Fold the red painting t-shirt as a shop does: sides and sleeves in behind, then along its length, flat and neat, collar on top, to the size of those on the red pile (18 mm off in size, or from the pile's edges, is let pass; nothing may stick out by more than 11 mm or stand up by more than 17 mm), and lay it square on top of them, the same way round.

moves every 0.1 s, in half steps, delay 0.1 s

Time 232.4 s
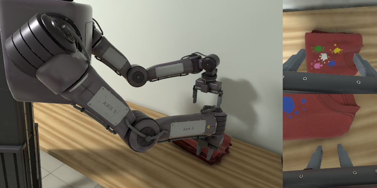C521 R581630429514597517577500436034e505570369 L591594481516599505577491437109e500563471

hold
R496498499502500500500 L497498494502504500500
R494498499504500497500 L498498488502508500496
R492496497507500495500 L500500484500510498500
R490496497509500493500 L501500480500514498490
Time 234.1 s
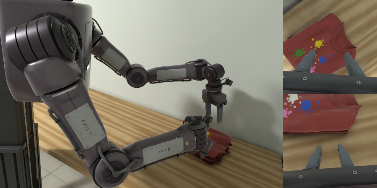C521 R574628429535583543578501437037e487585351 L596601460524597498530491405065e500562469

R488494498510500488500 L504512469501526496500
R488494498510500488500 L504512469501526496493
R488494498511500490500 L504514469501526496500
R490494499509500493500 L504516471501528496494
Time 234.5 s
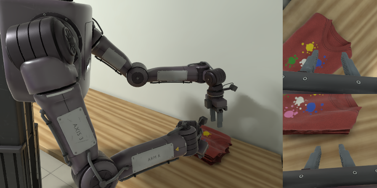C521 R571627428541576550578500437040e481588345 L597604453526596495510492401050e501561469

R492496499507500495500 L502516473501528496500
R494498499506500497500 L503514475501526496493
L503514475501526496500
R498498500 L503516475501526496495
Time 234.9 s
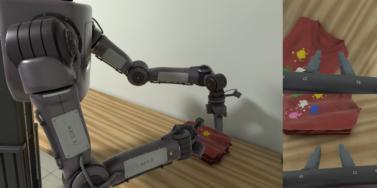C521 R570627428544571555578500437040e477589342 L599609447528596490486494401037e502559470

L501518476501526496500
L501516478501526496500
L501514480501526496500
L499516482501526496500
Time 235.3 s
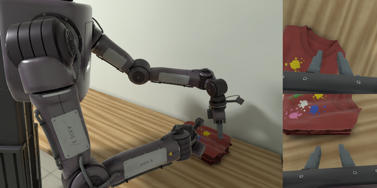C521 R570627428544571555578500437040e477589342 L600613442528595486468495405032e503557470

L499518482501526496500
L500516484501528496500
L500514486501528496500
L498516488501524496500
